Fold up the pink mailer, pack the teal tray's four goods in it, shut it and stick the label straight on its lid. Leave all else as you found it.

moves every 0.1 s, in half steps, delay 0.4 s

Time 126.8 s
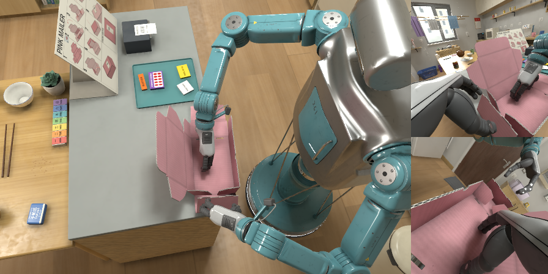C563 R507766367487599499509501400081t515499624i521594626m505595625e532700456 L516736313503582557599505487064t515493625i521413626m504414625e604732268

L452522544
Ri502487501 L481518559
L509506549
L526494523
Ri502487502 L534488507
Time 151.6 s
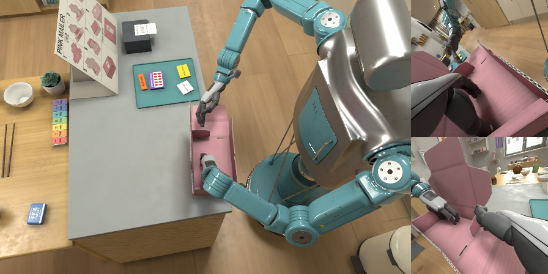C563 R519757401531563429405514471003t553589571i521606624m504607625e561695499 L510766349488599497514499401069t515495624i521411625m504411625e577736298

Re517528503
Re519530502
Re518530501
Re520532500
Re519534498
Re521536497
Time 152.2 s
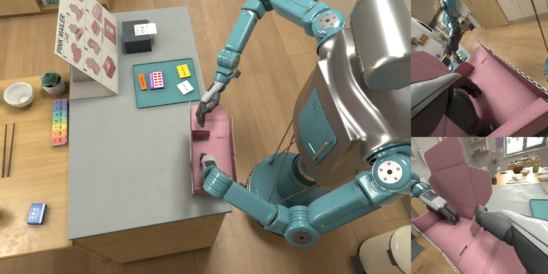C563 R519757400531563429405514471003t554589571i521606624m504607625e563698499 L510766349488599497514499401069t515495624i521411626m504411625e577736298

Re522538494
Re523540492
Re524542489
Re525544487
Re525548482
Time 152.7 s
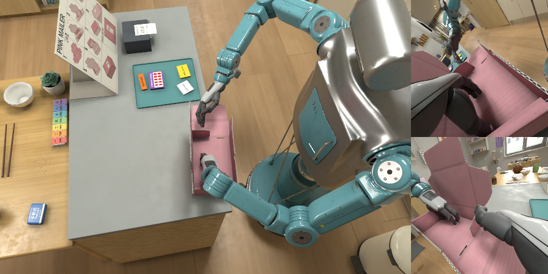C563 R519757400531563429405514471003t554589571i521606624m504607625e568707499 L510766349488599497514499401069t515495624i521411626m504411625e577736298

Re528552479
Re529554471
Re531556466
Re529560458
Re529560452
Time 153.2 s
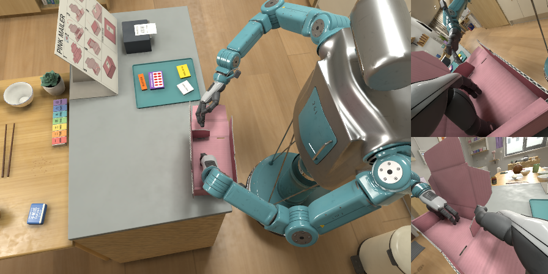C563 R519757400531563429405514471003t554589571i521606624m504607625e575719496 L510766349488599497514499401069t515495624i521411626m504411625e577736298

Re528558445
R502500510508490507500e518534463
R514494526522474523500e502496505 Li500493499
R525490539531462534500
R529492544535458537500
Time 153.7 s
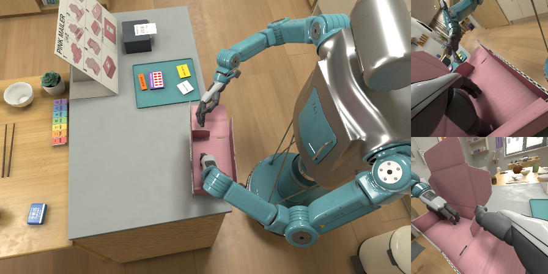C563 R519757400531563429405514471003t554589571i521606624m504607625e583734487 L510766349488599497514499401069t515495624i521411626m504411625e577736298

R531494543533460538500
R535496543530460541500
R538500544527462545500
R543506546523464546500
R549510544520464548500e570444547
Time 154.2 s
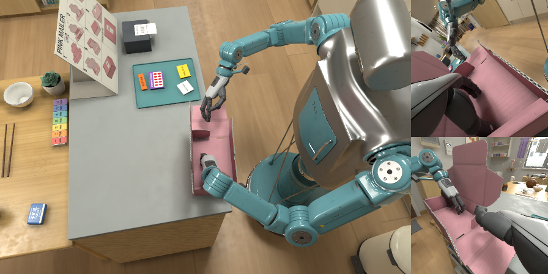C563 R524756409529582451413502451003t554589571i521606624m504607625e585733489 L510766349488599497514499401069t515495624i521411625m504411625e577736298

R554516537521462550500e580450536
R555528519515464548500 Li501493500
R552540494507466543500
R532546470502476532500t499500500
R498546448502490519500
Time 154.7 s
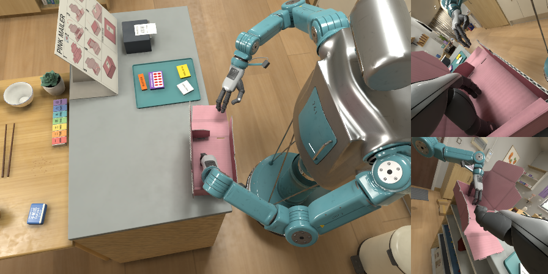C563 R534756421502598479438485423003t554589571i521606624m504607625e597719502 L510766349488599497514499401069t515495624i521411625m504411625e577736298

R462532447501496502500e462580451
R434510466498496481500e413550469
R425494480497498470500t499500499e394528476
R432490472500502471500m499500500
R447490456502500475500t501500500 Li501492499
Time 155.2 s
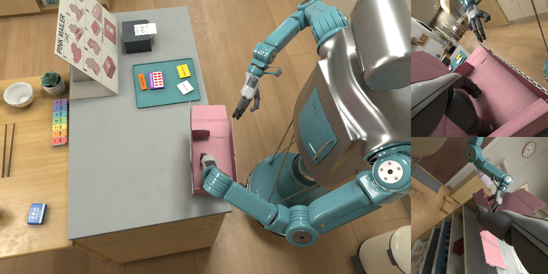C563 R544765420473595483466474410003t553589571i521606624m504607625e611720501 L510766349488599497514499401069t515495624i521411625m504411625e577736298

R458490447507490477500m498500500
R468490444512480477500m498501499
R479490446515474475500i501501500m499501500
R494490452514474478500i501501500m501500500
R506492460513480481500i501499500 Li501493500
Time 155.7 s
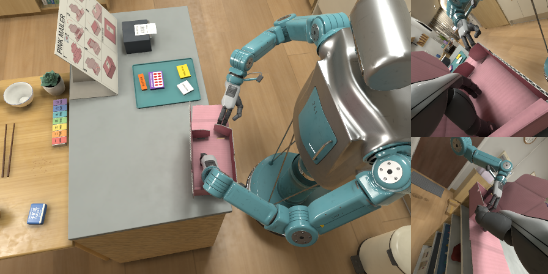C563 R528766408492598483463481409002t552589570i521606624m504606625e587732490 L510766349488599497514499401069t515495624i521411625m504411625e577736298

R515496467509488487500i501499500
R520500476
R516502486499500498500i501496501
R509502496499500498500i500492503
Li501493500
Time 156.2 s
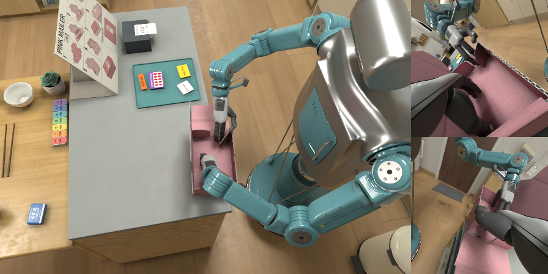C563 R526763396514599497480499402001t554589570i521604625m503606625e565734474 L510766349488599497514499401070t515495624i521410625m504411625e577736298

Ri499492502
R488502512497502503500i499499500
R471504533493508510500i500507498 Li501493500
R471508546488516517500i501513496
R487510552484524523500i501515495
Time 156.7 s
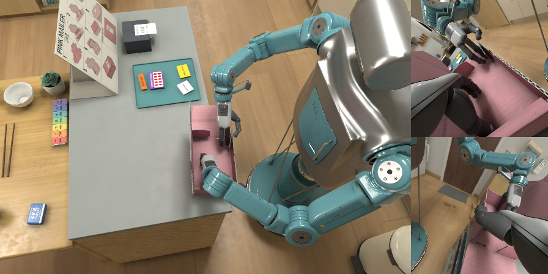C563 R529763392517598499482502402000t554589570i521597627m504606625e564735471 L510766349488599497514499401070t515495624i521411625m504411625e577736298

R506508557485532525500i501507498e594496567
R521502561486536522500i500501500
R522496549490528516500i500497501
R511498524497514508500i500497501
R500502504
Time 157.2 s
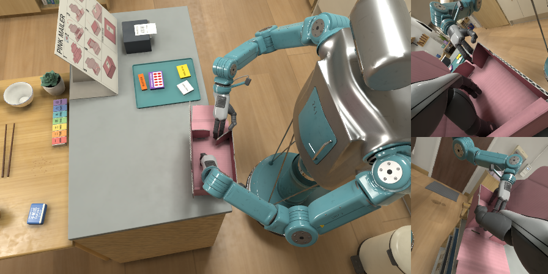C563 R525764400505599489472491404002t554589570i521606624m504606625e573734481 L509766349488599497514499401069t515495624i521411625m504411625e577736298

hold
hold
hold
R518508525484506509500t513485515i500486501m500485500e547458545
R538512549466512518500t513461535i500491501m500491500e582408583 Li500493500
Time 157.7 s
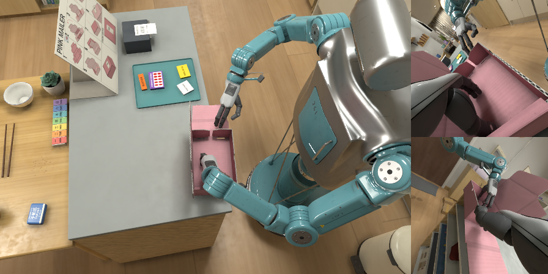C563 R528764409490598483455480413002t554589570i521606624m504606625e590731491 L510766349488599497514499401069t515495624i521411626m504411625e577736298

R547512555462512522500t492433550i500500501m501500500e572388581
R531516543469512519500t455419541i500510499m500510500e522396558
R516522535479512516500t455439521e456390544
R515520537480508514500t464461502e441406529
R522516538480506514500t488482497e471446513 Li501493499
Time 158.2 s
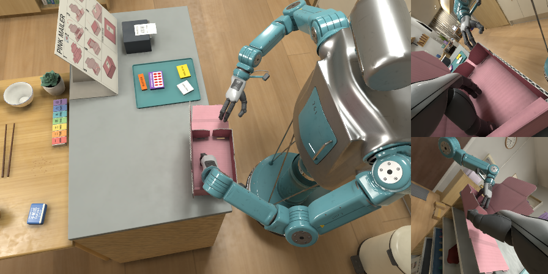C563 R533765415481593469453464419014t567567594i521596625m504596625e598722500 L510766349488599497514499401069t515495624i521411626m504411625e577736298

R527524534476506515500t492491498e505496502
R529550544467510524500
R533578544462512526500 Li501493499
R529600524469514523500t499500500
R501600497481516515500
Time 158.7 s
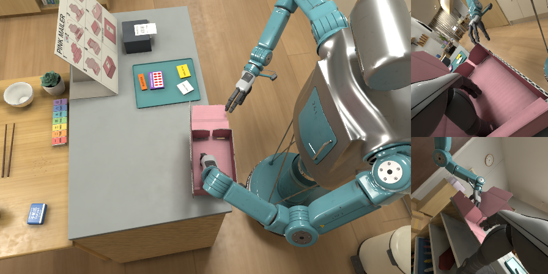C563 R539768424465581453454441433096t519490624i521605624m504606625e594698510 L510766349488599497514499401069t515495624i521411626m504411625e577736298

R446560470
R414512460
R436472476502496499500
R476450496502490499500
R492440506502488499500
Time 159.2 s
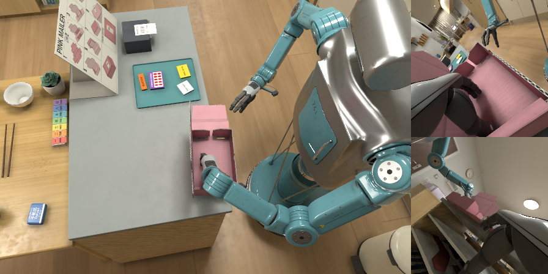C563 R543789429445558440462419457096t515488623i521605624m504606625e605721501 L510766349488599497514499401070t515495624i521410625m504411625e577736298

R492438502501490497500
R491440489501490497500
R486442480503488497500m500501500 Li501494500
R485440476505488496500
R482442475512488497500
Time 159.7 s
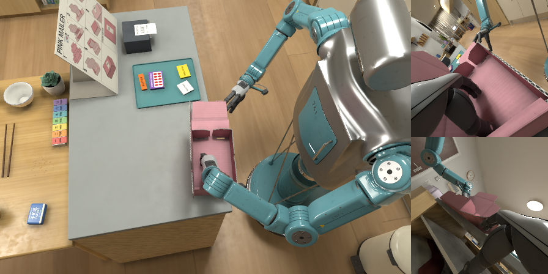C563 R532779425449559437464419453096t515488623i521605624m504606626e599721501 L510766349488599497514499401070t515495624i521410625m504411625e577736298

R473442470527490501500
R467444467539494504500i500503499
R468448464544494504500 Li501493501
R473454470539494504500
R483474486523496503500i500503499
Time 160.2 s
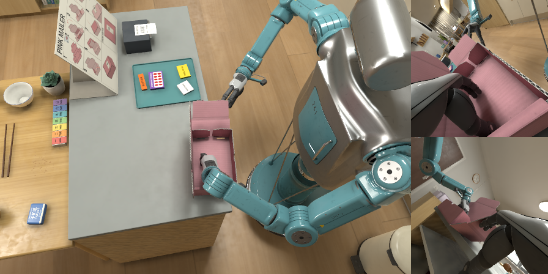C563 R529763419457565437467424444096t515488623i521604625m504606626e593709506 L510766349488599497514499401069t515495624i521411625m504411625e577736298

hold
R496502500500500500500i500503499 Li501493499
hold
R498502501
R498502501 Li501493499
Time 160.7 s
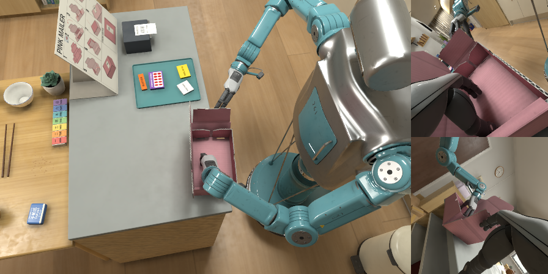C563 R523753413457580457473444422096t515488623i521605624m504606626e587702508 L510766349488599497514499401069t515495624i521411626m504411625e577736298

Ri501502499
R494498496505498502500t500503501i501497501m500496500 Li501493499
R486490484518496505500t500509501i500491501m500490499
R477480473528492509500t500511501i500488501m500489500
R474476468533490509500t500511501i500490500m500488500
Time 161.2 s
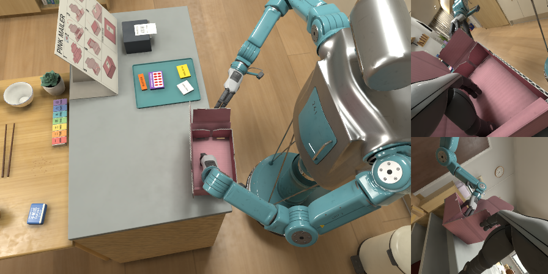C563 R523753413457580457473444422096t515488623i521606624m504606626e587702508 L510766349488599497514499401069t515495624i521411626m504411625e577736298

R472476469535490510500t500511500i500490499m500488500
R474476468535490510500t500511500i500490500m500488500
R477478469533490509500t500511500i500489500m500488500
R480484472525492511500t500511500i500489500m500490500
R483490473516492510500t500510500i500496500m500495500
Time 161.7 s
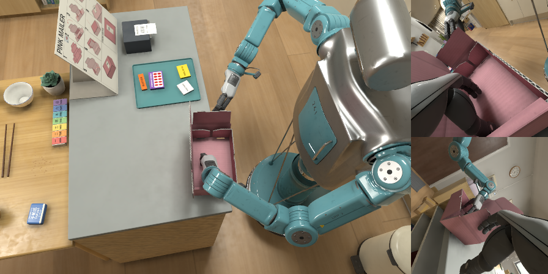C563 R519748408454584472481460410077t515500625i521592626m504592625e580703506 L510766349488599497514499401070t515495624i521410625m504411625e577736298

R484494474513492509500t500502500i500495500m500497500e472528469
R484496474514494511500t500502500
R484494474514494511500t500503499i500496499m500498499 Li500494499
R486496474513494509500t501514498i500491499m500495499
R488502475511494510500t500501500i500501500m500501500
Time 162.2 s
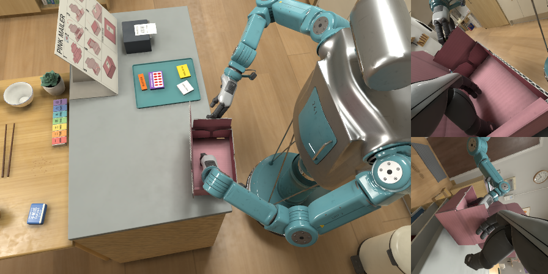C563 R514744401447584488492481402046t515516625i521578626m504577625e568710497 L510766349488599497514499401070t515495624i521410625m504411625e577736298

R488508475511494510500
R489510476510494508500i500505500m500504501
R489512476510494508500t500498500m500503501 Li501494501
R490512474511494510500
R491514476510496508500i501504501m500501500
